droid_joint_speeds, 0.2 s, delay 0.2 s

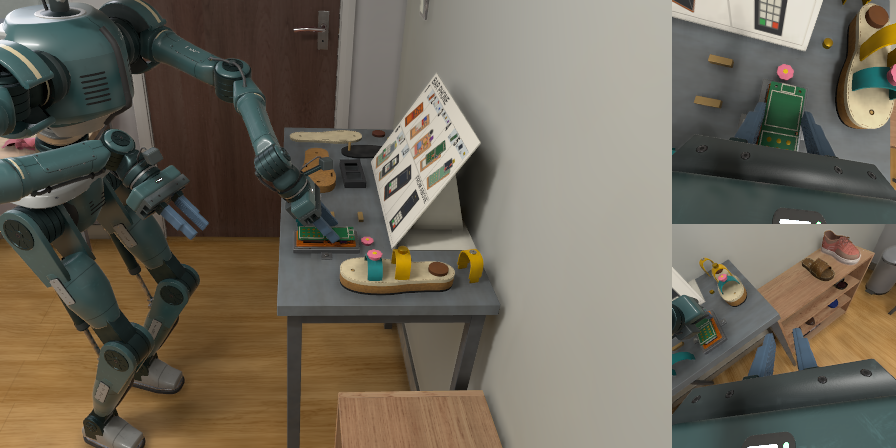R joints 78 69 -96 142 -162 80 92, 445 -259 145, 81 -13 -57, -16 -99 0, 26. L joints 80 -10 -103 43 -129 68 86, 653 -30 43, 59 20 -78, 31 -95 -1, 51. Torso joints 414. Base. Camera 908 -1060 749, -20 81 -55, 96 26 5

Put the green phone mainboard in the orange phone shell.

[0.00, 0.00, 0.00, 0.00, 0.00, 0.00, 0.00, 0.77, -0.02, -0.01, -0.01, -0.03, -0.01, -0.02, 0.00, 0.56, 0.000, 0.000, 0.000, 0.00]
